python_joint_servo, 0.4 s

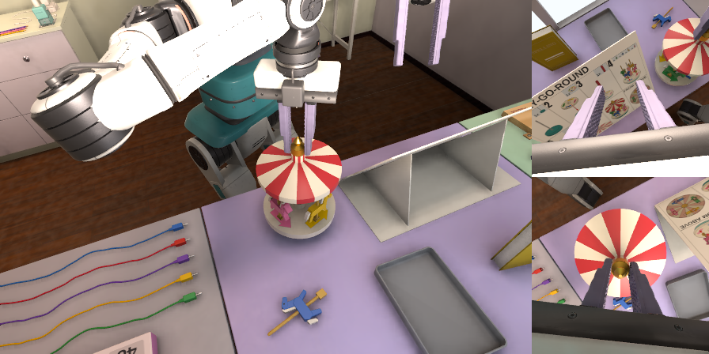R joints 99 46 -81 121 -76 100 -44, 365 -172 233, 0 0 -100, 87 50 0, 28. L joints 78 34 -43 116 -97 100 22, 455 71 332, 34 -43 -84, -79 -62 0, 52. Torso joints 330. Base. Camera 643 -498 629, -51 43 -75, 72 69 -9
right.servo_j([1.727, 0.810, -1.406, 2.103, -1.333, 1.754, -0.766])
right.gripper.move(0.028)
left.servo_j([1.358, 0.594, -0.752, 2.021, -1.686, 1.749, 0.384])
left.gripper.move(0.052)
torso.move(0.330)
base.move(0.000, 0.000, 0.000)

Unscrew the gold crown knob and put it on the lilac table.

right.servo_j([1.688, 0.803, -1.355, 2.101, -1.344, 1.788, -1.634])
right.gripper.move(0.000)
left.servo_j([1.360, 0.593, -0.752, 2.020, -1.684, 1.750, 0.384])
torso.move(0.329)
